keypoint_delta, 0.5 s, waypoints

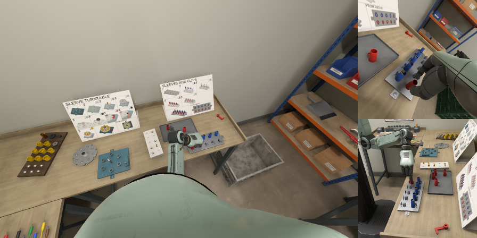R 96 818 419, 3 100 2, 90 -4 43, 15, tips 19 32 149, 20 79 150, 9 54 80, -14 50 72. Base. Head -17 52. Camera 884, 0 79 62, 100 0 0

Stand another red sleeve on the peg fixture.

R469453541499496466475504483t500499500i500500500m499499509r500499507 B500500500
